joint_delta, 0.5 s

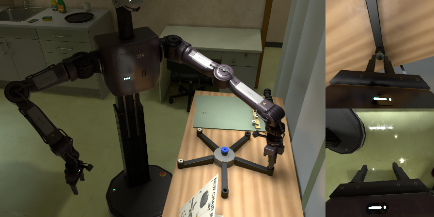R joints 69 79 -120 108 -41 -18 -128, 286 -381 2, 0 0 -100, 86 -50 0, 75. L joints 73 33 -102 16 -63 14 107, 602 511 82, 11 6 -99, -47 88 0, 23. Torso joints 829. Base. Camera 1352 -314 1127, -77 28 -58, 37 93 -4

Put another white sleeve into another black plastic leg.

R501500501500498500501500 L501500443517526541541477 B500500500
